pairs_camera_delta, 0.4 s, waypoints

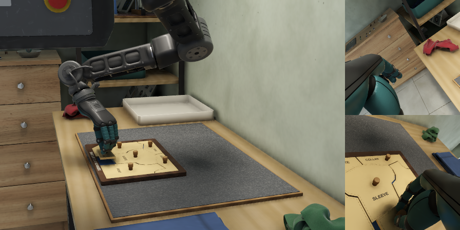R -193 90 1312, -1 96 29, 78 19 -59, 6, tips 15 39 124, 22 60 123, 4 58 122, -13 70 122. L -425 -203 1359, -1 97 25, 29 24 -93, 96, tips 15 12 123, 21 -106 124, 4 -106 125, -13 -107 122. Base. Camera 478, 1 -97 -25

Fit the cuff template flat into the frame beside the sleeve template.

R: position x=+0 y=+16 z=+4 rotation rx=-0.1 ry=-0.6 rz=+0.3 grip=-6 thumb thumb_x=+0 thumb_y=+6 thumb_z=-2 index index_x=+0 index_y=-2 index_z=-1 middle middle_x=+0 middle_y=-2 middle_z=-1 ring ring_x=+0 ring_y=+0 ring_z=+0
